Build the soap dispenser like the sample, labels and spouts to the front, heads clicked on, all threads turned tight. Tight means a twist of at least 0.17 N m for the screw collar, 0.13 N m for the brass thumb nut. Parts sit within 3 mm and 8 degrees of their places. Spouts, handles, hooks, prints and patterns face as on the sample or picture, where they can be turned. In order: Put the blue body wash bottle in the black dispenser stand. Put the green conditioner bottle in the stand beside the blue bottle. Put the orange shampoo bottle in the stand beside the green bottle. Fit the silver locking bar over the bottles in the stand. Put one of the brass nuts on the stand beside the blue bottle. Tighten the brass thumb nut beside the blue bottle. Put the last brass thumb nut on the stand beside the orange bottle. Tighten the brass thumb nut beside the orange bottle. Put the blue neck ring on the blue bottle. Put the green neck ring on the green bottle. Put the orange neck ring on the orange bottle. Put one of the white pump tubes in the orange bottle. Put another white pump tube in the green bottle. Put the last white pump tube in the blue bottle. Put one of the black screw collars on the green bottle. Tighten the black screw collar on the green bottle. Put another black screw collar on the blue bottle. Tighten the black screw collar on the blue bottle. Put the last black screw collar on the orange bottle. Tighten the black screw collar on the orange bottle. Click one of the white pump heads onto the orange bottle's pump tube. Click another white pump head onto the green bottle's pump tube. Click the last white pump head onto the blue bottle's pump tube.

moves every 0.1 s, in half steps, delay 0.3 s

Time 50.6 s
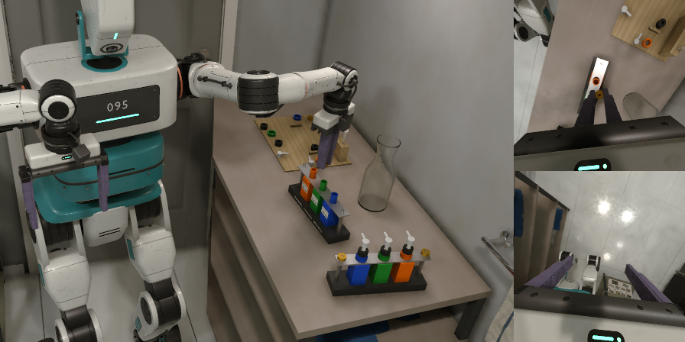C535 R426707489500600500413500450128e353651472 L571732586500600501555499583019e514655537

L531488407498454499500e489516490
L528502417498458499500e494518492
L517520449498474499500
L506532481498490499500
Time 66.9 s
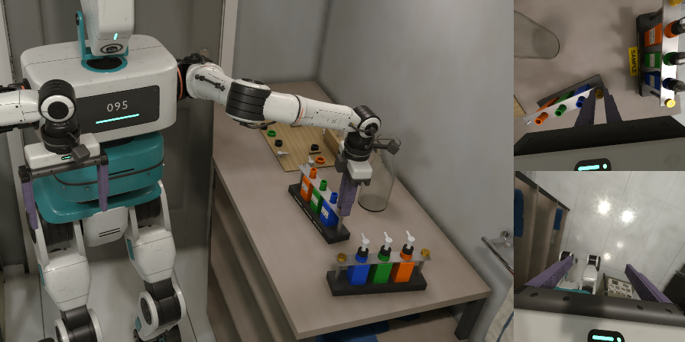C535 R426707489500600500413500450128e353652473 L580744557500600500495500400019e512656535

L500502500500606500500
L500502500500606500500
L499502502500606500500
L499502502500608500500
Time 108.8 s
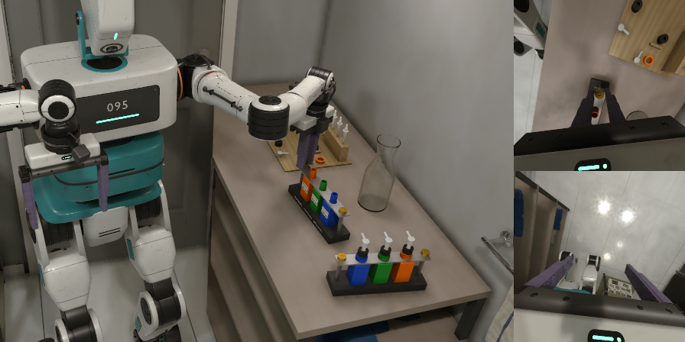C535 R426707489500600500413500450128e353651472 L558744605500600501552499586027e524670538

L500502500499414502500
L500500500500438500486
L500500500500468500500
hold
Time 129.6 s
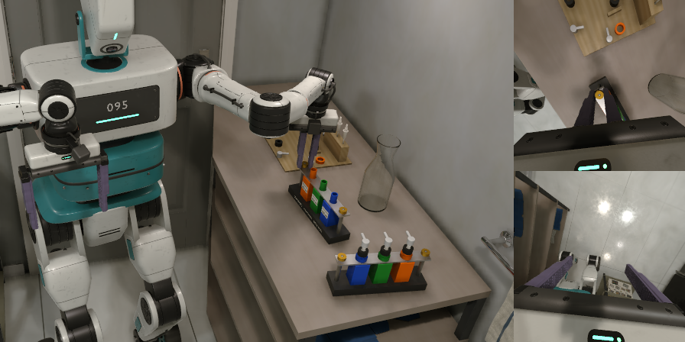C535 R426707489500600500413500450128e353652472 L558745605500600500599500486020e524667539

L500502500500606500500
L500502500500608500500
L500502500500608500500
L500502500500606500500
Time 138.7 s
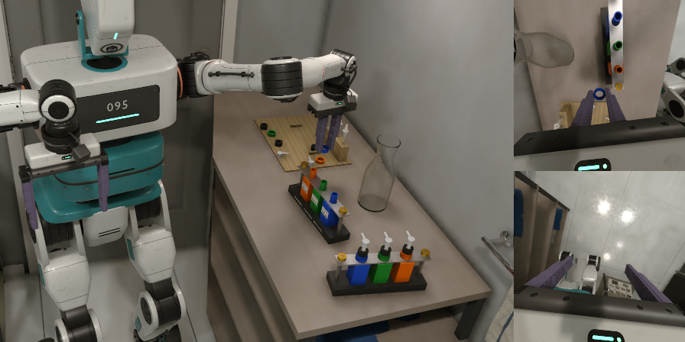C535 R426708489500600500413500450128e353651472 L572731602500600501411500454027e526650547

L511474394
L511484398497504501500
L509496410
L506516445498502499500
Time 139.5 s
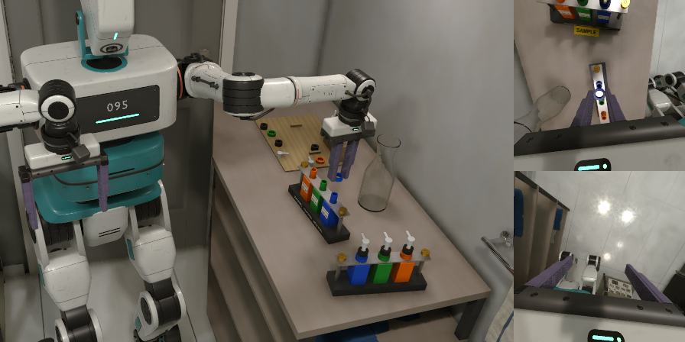C535 R426707489500600500413500450128e353651472 L575730568500600501409500458027e509654534

hold
hold
hold
hold
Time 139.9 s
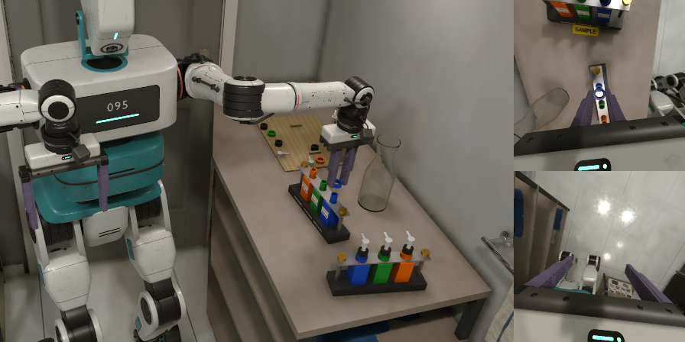C535 R426707489500600500413500450128e353651472 L575732568500600500409500458027e509656534

L503512499
L503526499
L502536501
L500538500
L500534500
L500532500
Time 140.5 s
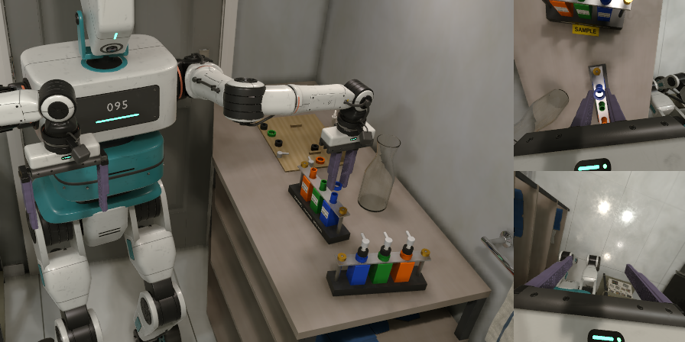C535 R426707489500600500413500450128e353651472 L576737568500600500409500458027e510658533

L500528500
L500522500
L500514500
hold
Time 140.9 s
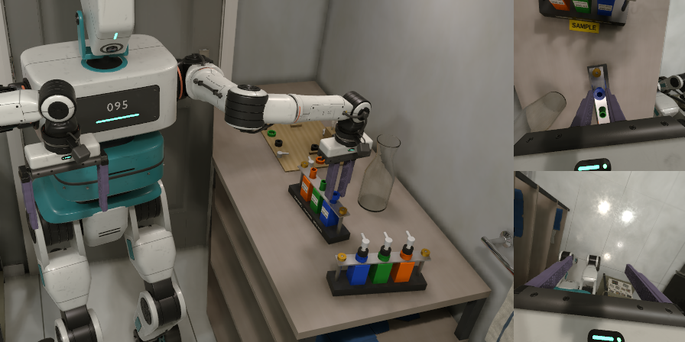C535 R426707489500600500413500450128e353651472 L575743568500600500409500458027e511662533

hold
hold
L500502500500500500510
hold
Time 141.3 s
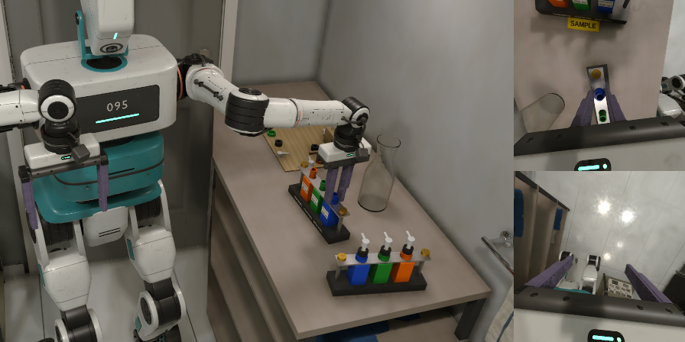C535 R426707489500600500413500450128e353651472 L576745568500600500409500458028e511662533

hold
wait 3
L500492500
L500480500
L499456504
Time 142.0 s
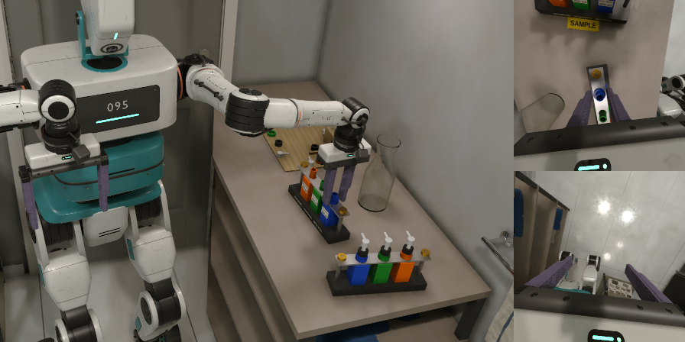C535 R426707489500600500413500450128e353651472 L575746568500600500409500458038e511662533

L496432513500498500500
L488432536500494500500
L478456566500488500500
L472484590500484500500
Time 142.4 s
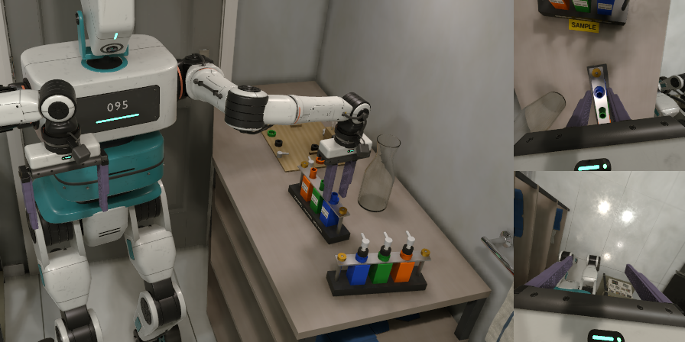C535 R426707489500600500413500450128e353651472 L575736570500600500410500457038e510658533

L469506597500482500500
L467518597502482501500
L470520595502482501500
L469520597502482501500
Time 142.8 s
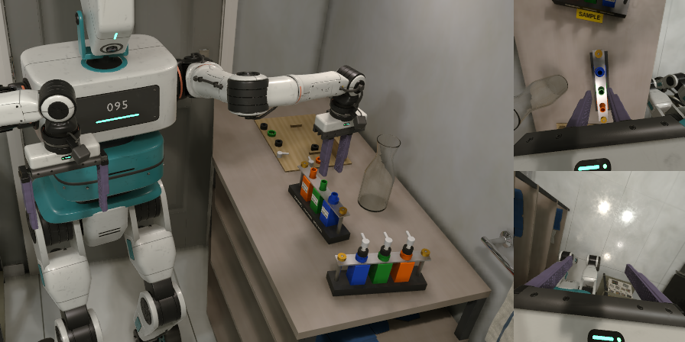C535 R426707489500600500413500450128e353651472 L570731585501600500414500449038e514653537

L469522597500484500500
L469522597500484500500
L467520597502482501500
L468520595502482501500
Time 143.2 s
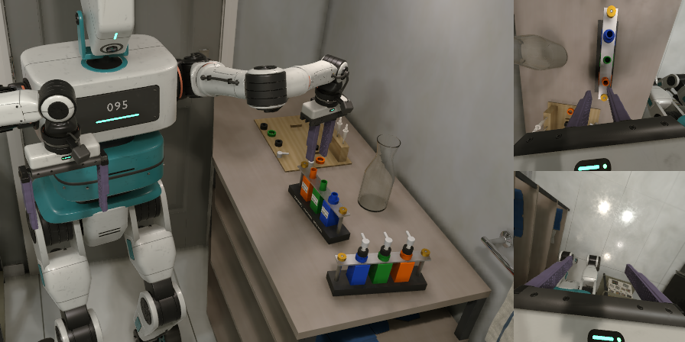C535 R426707489500600500413500450128e353651472 L562736609500600499423500437038e525652545

L469520597502482501500
L469520597502482501500
L469520597502484501500
L470520595500484500500
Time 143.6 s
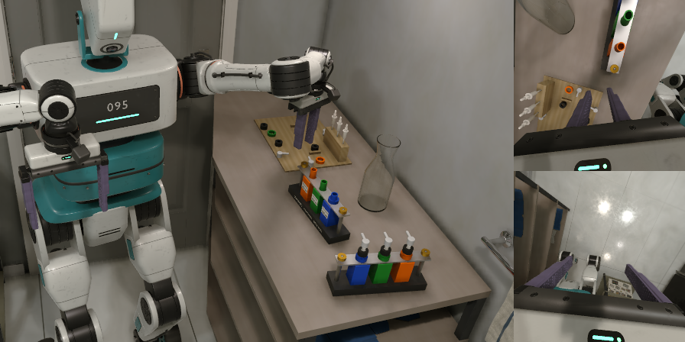C535 R426707489500600500413500450128e353651472 L555740630500600500432500426038e539651560

L470520595501482498500
L469520597503482499500
L469520597502482501500
L469524593502484501500
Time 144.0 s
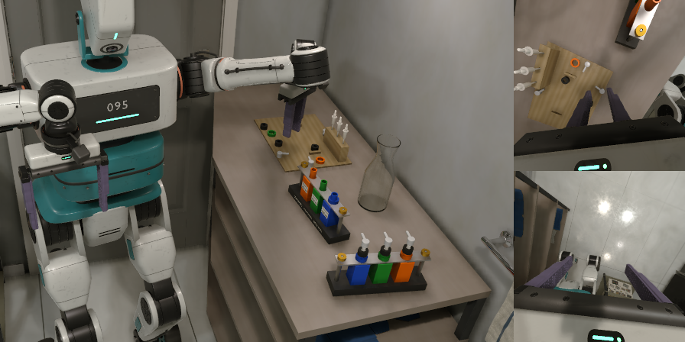C535 R426707489500600500413500450128e353651472 L548744649500600499441499419038e550653581

L472530590502484501500
L479536569503488499500
L488540536501494498500
L496536511
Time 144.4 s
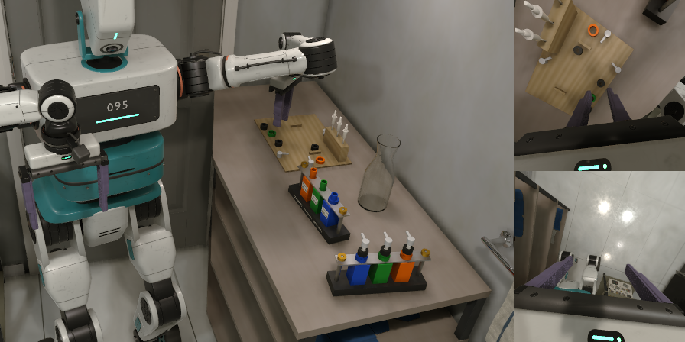C535 R426707489500600500413500450128e353651472 L540750673500600500454500411038e554659603

L499524502
L502514501
hold
L500500500
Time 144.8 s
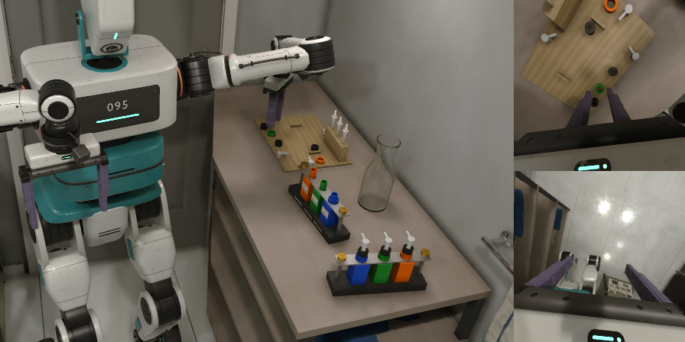C535 R426707489500600500413500450128e353651472 L539758678500600500456500410038e554662610

hold
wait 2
L498506499
L499516497499498502500
L497528497
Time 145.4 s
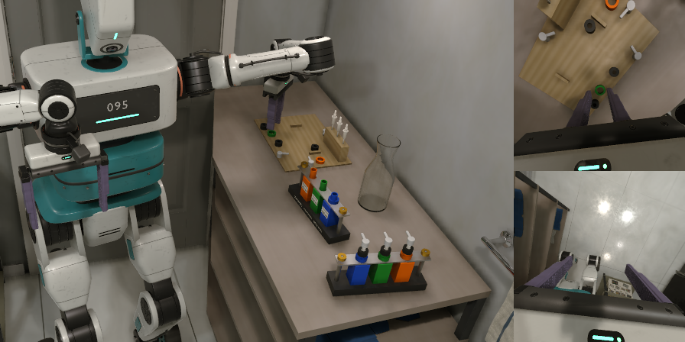C535 R426707489500600500413500450128e353651472 L539759678501600500456500410038e554662610

L496534499
L498528499
L502518501
L502508501
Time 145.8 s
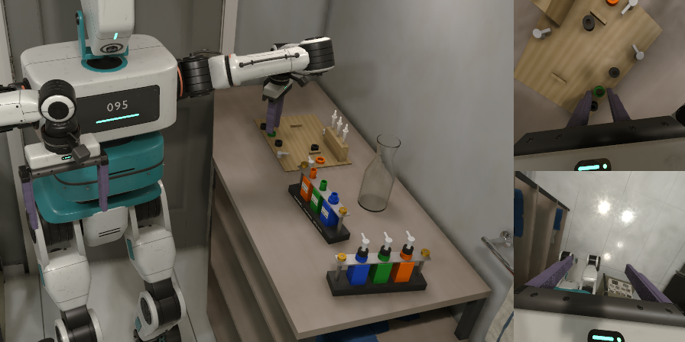C535 R426707489500600500413500450128e353651472 L538764677500600500457499410038e554663612

hold
hold
L500500500502498501489
hold
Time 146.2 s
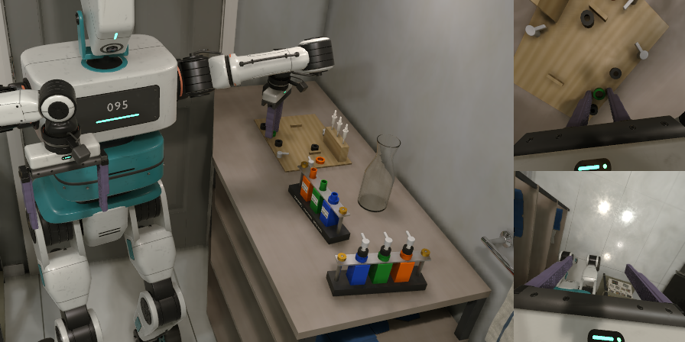C535 R426707489500600500413500450128e353651472 L538767678500600500457500410038e554664613

L500500500500500500500
hold
hold
hold
hold
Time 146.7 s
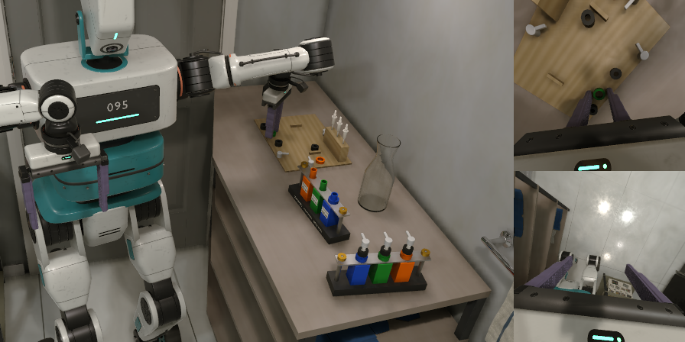C535 R426707489500600500413500450128e353651472 L538767678499600500458500409038e554664613

hold
L500500500500500500497
hold
hold
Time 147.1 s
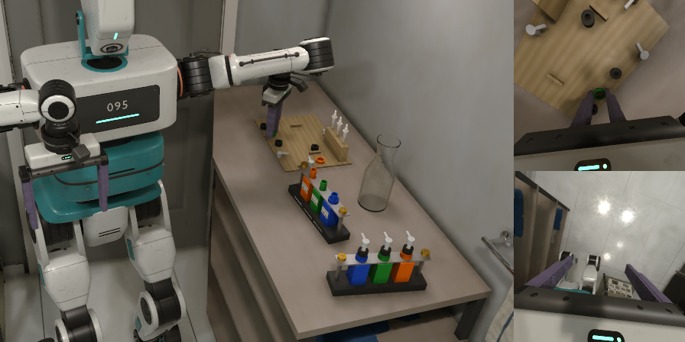C535 R426707489500600500413500450128e353651472 L538767678500600500457500409028e554664613

hold
L501488498
L502472494
L509456473500502500500
L515448448500504500500
L522454427500504500500
L527462414500504500500
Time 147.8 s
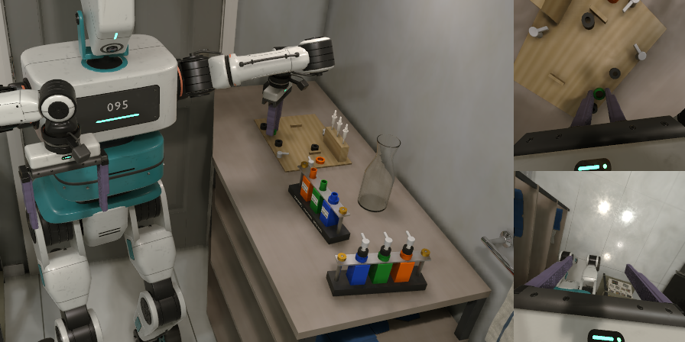C535 R426707489500600500413500450128e353651472 L539761675500600500457500410028e554661608

L529464408499504502500
L529466408497504501500
L528466410498504499500e467484404
L528466410498506499500
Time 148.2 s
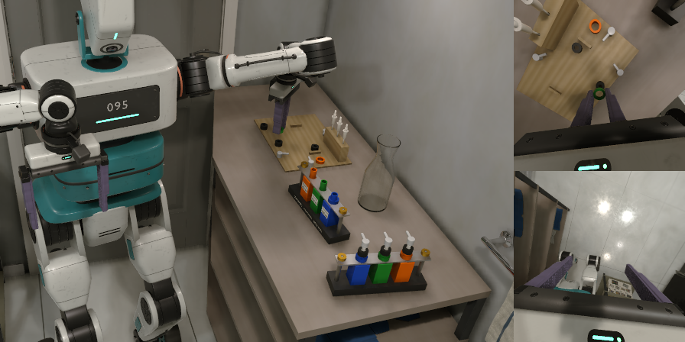C535 R426707489500600500413500450128e353651472 L544752660500600501454501411028e551654588

L529466408
L529464408499504502500
L529464408499506502500
L528466410498506499500
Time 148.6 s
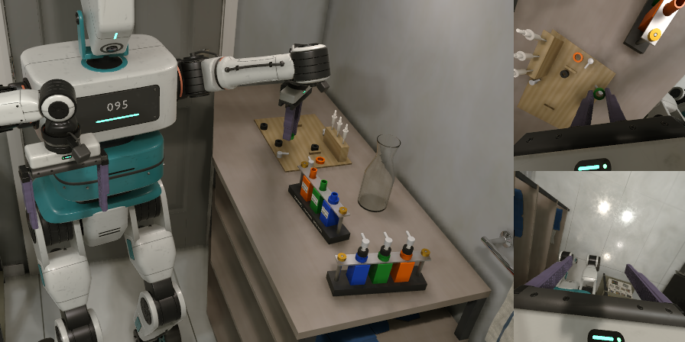C535 R426707489500600500413500450128e353651472 L552744637500600501451501413028e542650566

L528466410498504499500
L529464408498504499500
L531464409498504499500
L530466411498504499500
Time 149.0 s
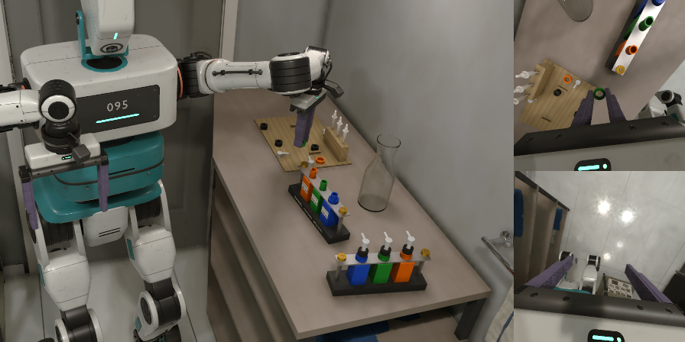C535 R426707489500600500413500450128e353651472 L557737619500600501448500415028e529649550

L528466410499506502500
L528468410
L526482416498504499500
L522500429498504499500
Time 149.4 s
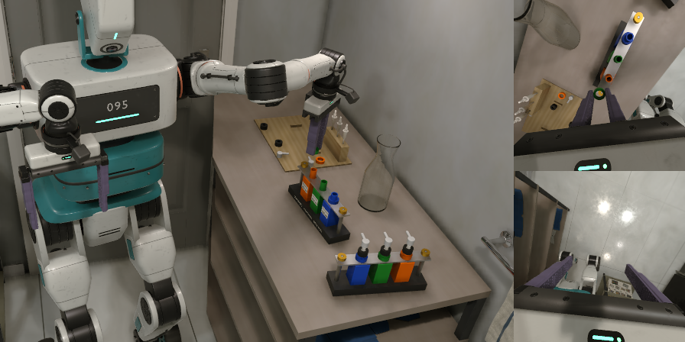C535 R426707489500600500413500450128e353651472 L564729599500600501445500416028e516650540

L514518458
L507528485
L503526499
L499518502
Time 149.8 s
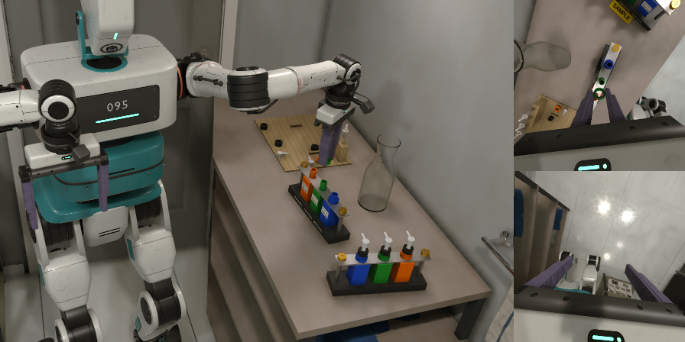C535 R426707489500600500413500450128e353651472 L569727581499600501443500418028e510653536

L499508502
hold
hold
L500500500
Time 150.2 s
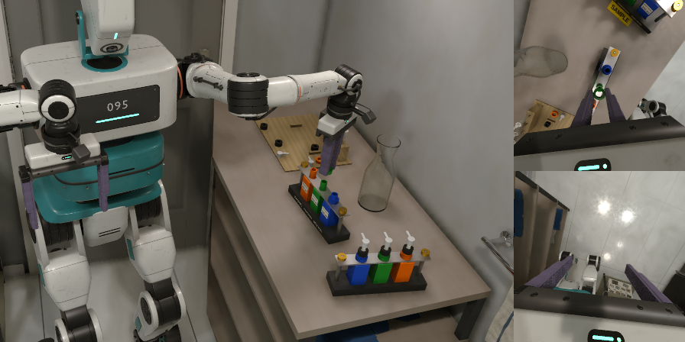C535 R426707489500600500413500450128e353651472 L570731581499600500443500418028e511654535

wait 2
L500514500
L500528500
L498536499
L498538499
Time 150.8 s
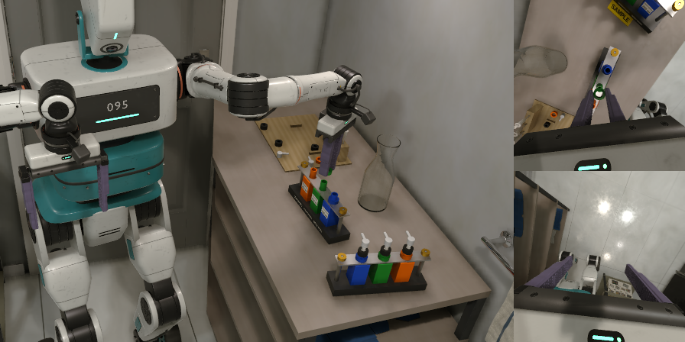C535 R426707489500600500413500450128e353651472 L570733581499600500443500418028e511655535

L500536500
L500532500
L500528500
L500524500
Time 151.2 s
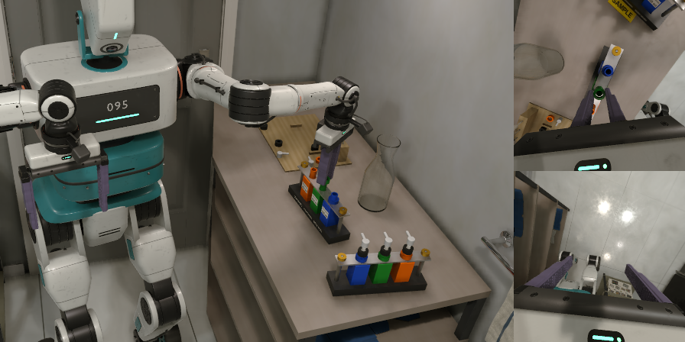C535 R426707489500600500413500450128e353651472 L570741581499600500443500418028e513659534

hold
L500504500
hold
hold
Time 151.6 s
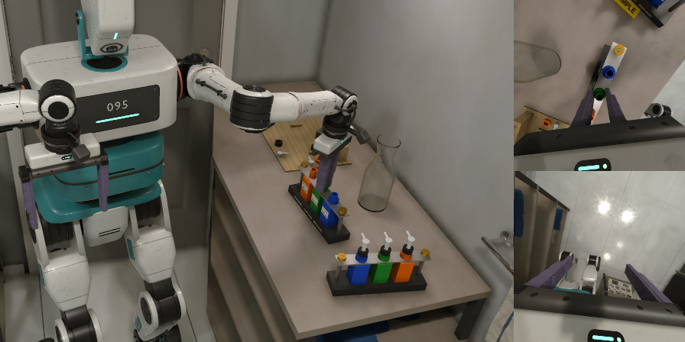C535 R426707489500600500413500450128e353651472 L569745581499600500443500418028e514661534

L500504500500500500510
hold
hold
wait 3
L500490500
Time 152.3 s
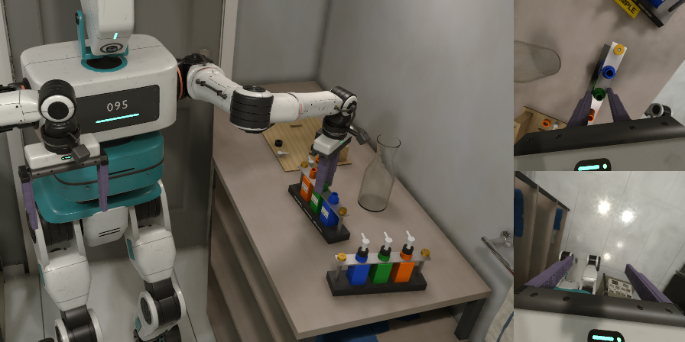C535 R426708489500600500413500450128e353651472 L569746581499600500443500418038e514661534

L500476500
L502454507500498500500
L502430520500492500500
L504436544500482500500
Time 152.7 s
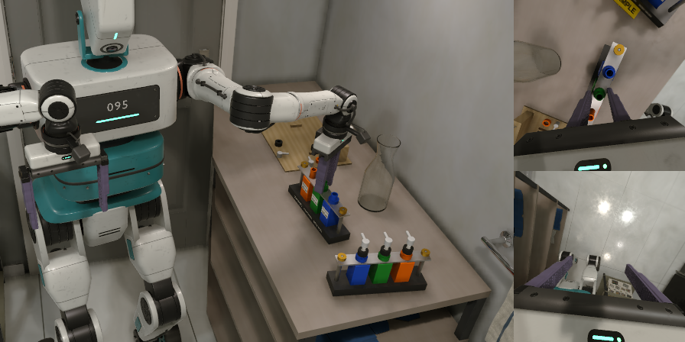C535 R426707489500600500413500450128e353651472 L569742581499600500443500418038e513660534

L507470568500470500500
L510504584500464500500
L510524588500462500500
L510532588500462500500
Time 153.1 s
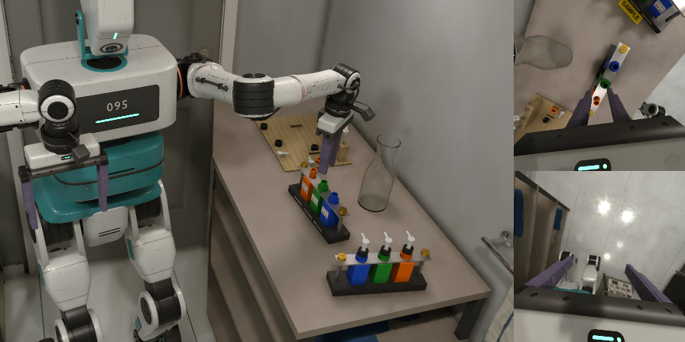C535 R426707489500600500413500450128e353651472 L570732590500600500455500411038e517654538

L510532588500464500500
L510532588502464501500
L510532588503462499500
L511532586501462498500
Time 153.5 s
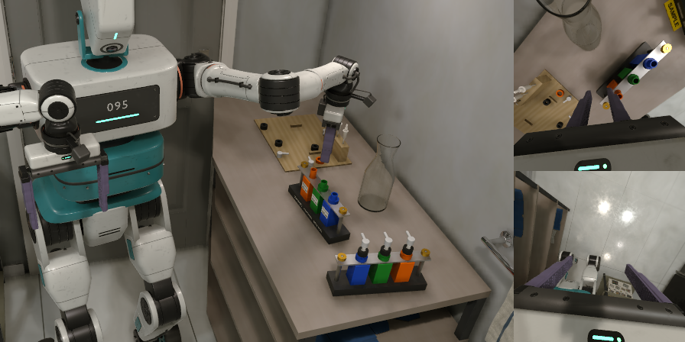C535 R426707489500600500413500450128e353651472 L573738610500600499482499402038e532657549

L510532588501462498500
L510536588503464499500
L510540584502464501500
L507544566500470500500
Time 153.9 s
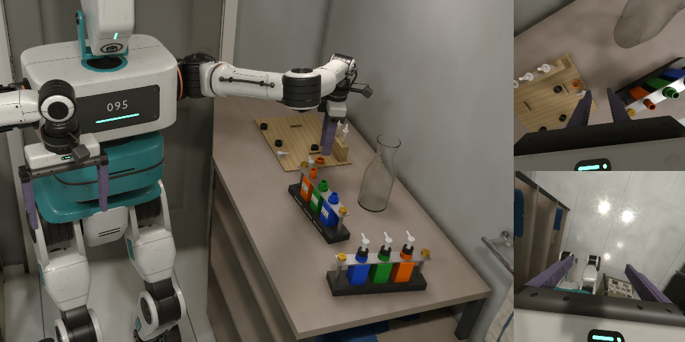C535 R426707489500600500413500450128e353651472 L575745630500600499512499401038e545662563

L504548539501484498500
L503540516501494498500
L501526503
L500514500
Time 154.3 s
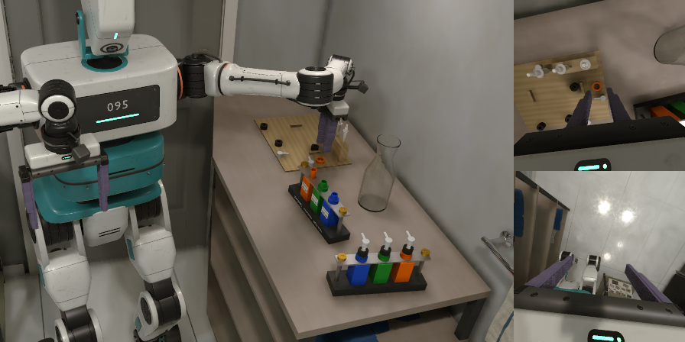C535 R426707489500600500413500450128e353651472 L576756644500600499533499405038e552667576

L500506500
hold
hold
hold
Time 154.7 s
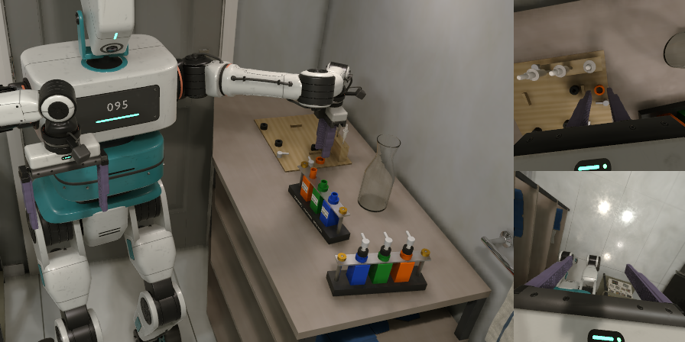C535 R426707489500600500413500450128e353651472 L576759645500600500533500406038e552669577

hold
L501514498
L499530497502498501500
L498536499
L500532500
L502518501
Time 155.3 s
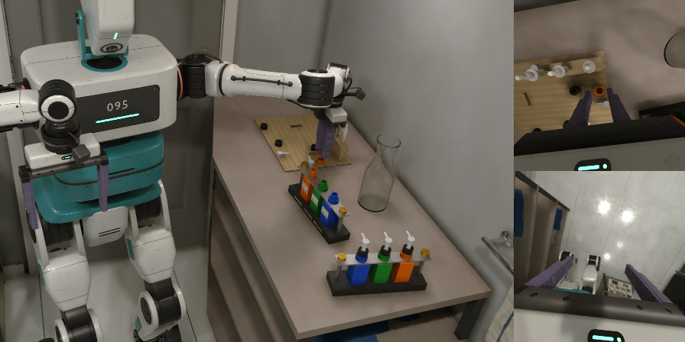C535 R426707489500600500413500450128e353651472 L576762644500600500534500406038e553670577

hold
hold
L498500499500500500489
hold
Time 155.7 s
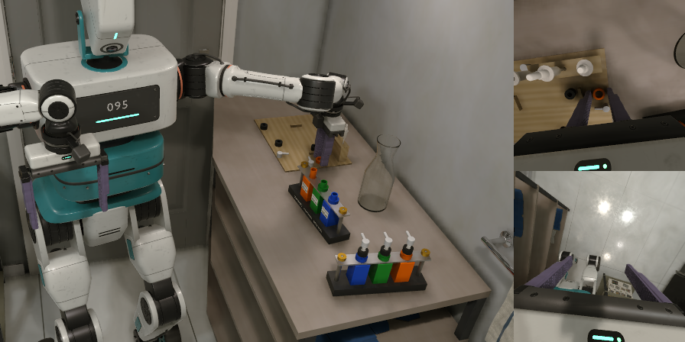C535 R426707489500600500413500450128e353651472 L576766644500600501534501406038e553672578

L500500500
hold
L500500500500500500497
hold
hold
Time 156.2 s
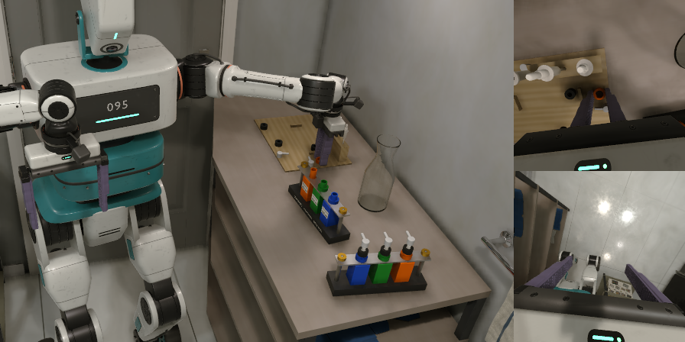C535 R426707489500600500413500450128e353651472 L576767644500600501534501406028e553672578

hold
L500486500
L499470496
L493450477
L488436456500498500500
L483434437500496500500
L481438424500496500500
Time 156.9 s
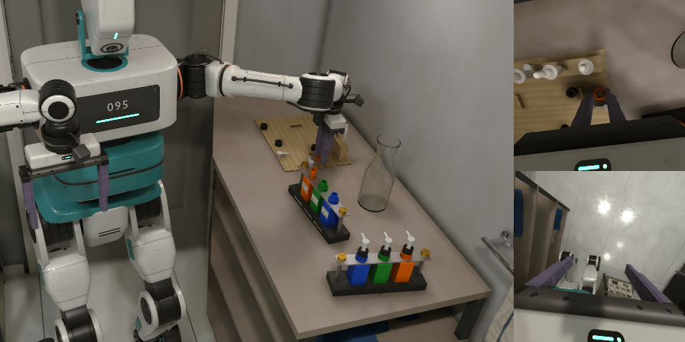C535 R426707489500600500413500450128e353651472 L576762643500600501534501406028e552669574

L479440419499496502500
L479440419499496502500
L478442421497496501500
L478442421497496501500
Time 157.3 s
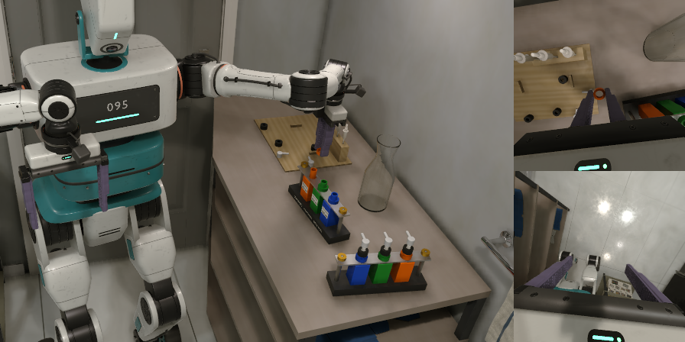C535 R426707489500600500413500450128e353651472 L572746626500600501536501407028e542661558

L479440419499496502500
L479442419499496502500
L479456423500496500500
L483476433500496500500
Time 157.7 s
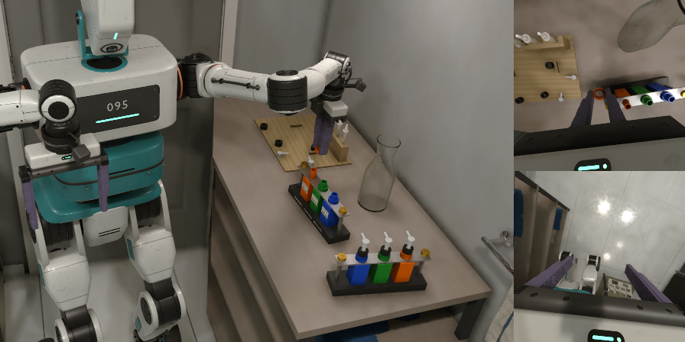C535 R426707489500600500413500450128e353651472 L568734611501600501539500408028e527656545

L489502458
L497524484
L501528498
L502518501
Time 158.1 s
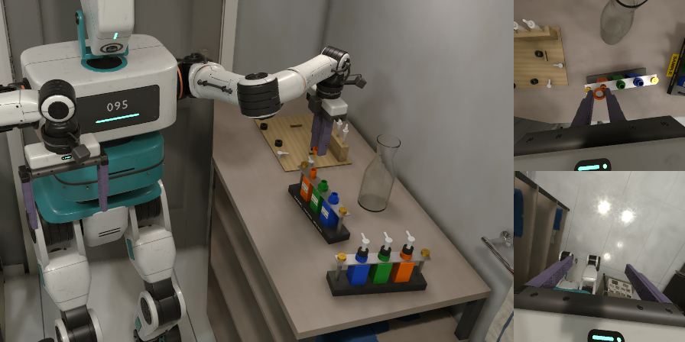C535 R426708489500600500413500450128e353651472 L563727594501600501542501409028e514656536

L500508500
hold
hold
hold
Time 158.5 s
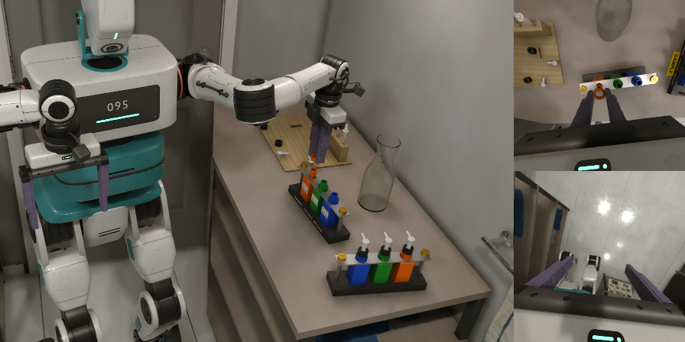C535 R426707489500600500413500450128e353651472 L563731594500600501542501409028e515658536

hold
L499514502
L499530502
L499538502
L499540502
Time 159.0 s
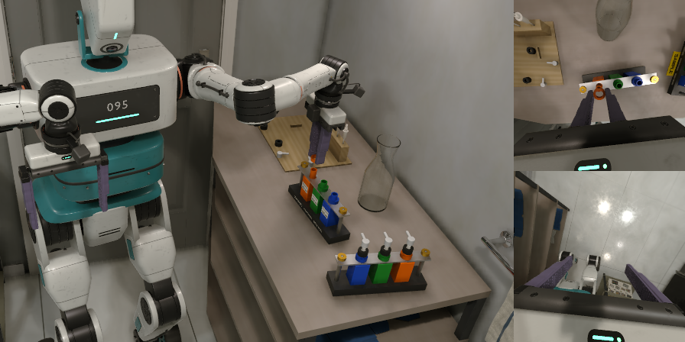C535 R426707489500600500413500450128e353651472 L563733594500600501542500409028e515659536

L499538502
L500532500
L500528500
L500524500
